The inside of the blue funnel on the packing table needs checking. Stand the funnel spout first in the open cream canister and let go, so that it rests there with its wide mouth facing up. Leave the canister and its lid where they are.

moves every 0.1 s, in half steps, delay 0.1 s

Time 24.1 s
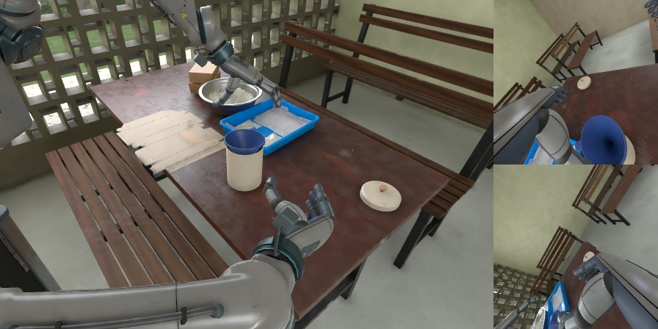C539 R523587342485500599592536514070t515505622i521590623m504590623r487590619l472591604e424559277 L504597427502600497400502505093t515534607i521373602m504372606r488371603l469379580e427492397

done
